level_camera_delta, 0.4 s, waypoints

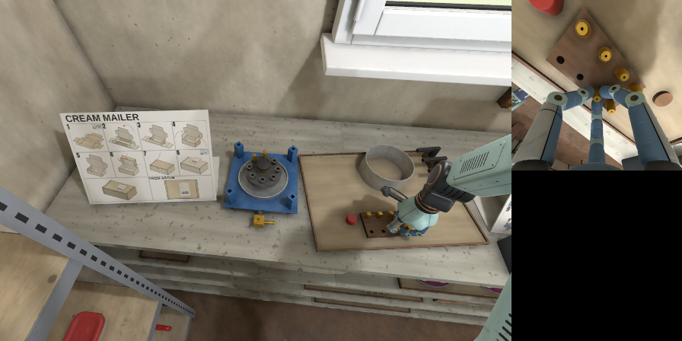R 424 686 290, 0 100 0, 95 0 32, 10, tips 0 -13 147, 12 7 146, -11 7 146. Base. Camera 1545, 0 81 59, 100 0 0

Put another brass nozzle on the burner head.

R483457511500502500490t500511495i487493493m513492492 B500500500
